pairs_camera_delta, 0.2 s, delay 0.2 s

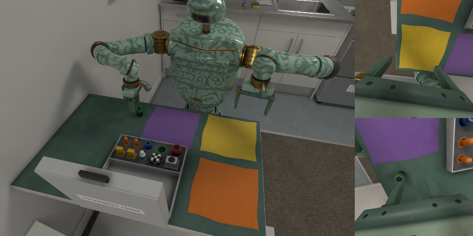R -202 -58 1058, -2 73 68, -22 67 -71, 56. L 301 -40 907, -1 73 68, -95 -23 23, 110. Base. Camera 798, 1 -73 -69

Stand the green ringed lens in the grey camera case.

R: position x=+7 y=-22 z=+47 rotation rx=+0.5 ry=+0.1 rz=-0.1 | L: position x=+0 y=+0 z=+0 rotation rx=+0.0 ry=+0.0 rz=+0.0 | base forward=+0 left=+0 turn_left=+0.0
